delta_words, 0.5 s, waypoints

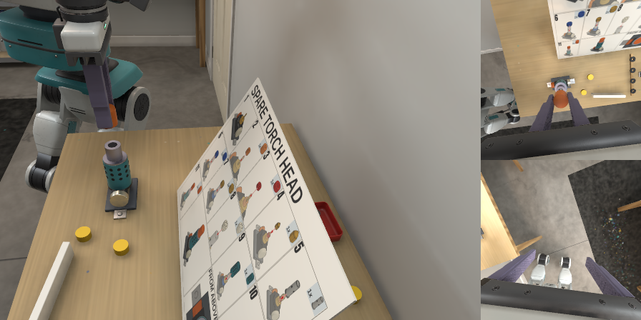R -674 268 692, 0 100 0, -95 0 32, 128. L -212 347 537, 0 100 0, 17 0 -99, 34. Base. Camera 547, 4 63 78, 100 -6 0

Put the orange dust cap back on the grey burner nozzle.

R right 0 L right 1 down 40 tipaway 0 close 10 B500500500
